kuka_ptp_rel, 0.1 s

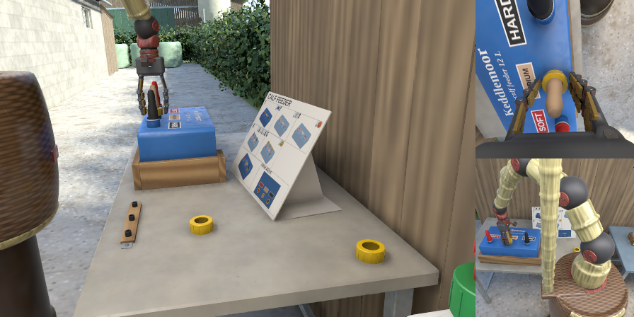R joints -47 40 25 81 0 35 -29, 463 468 972, 0 -1 -100, -97 23 0, 64. Torso joints 407. Camera 381 -933 1197, 25 92 -29, 96 -27 -4

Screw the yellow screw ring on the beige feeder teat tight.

PTP_REL {A1 -0.10, A2 0.07, A3 0.02, A4 -0.15, A5 -0.27, A6 0.17, A7 -10.89}
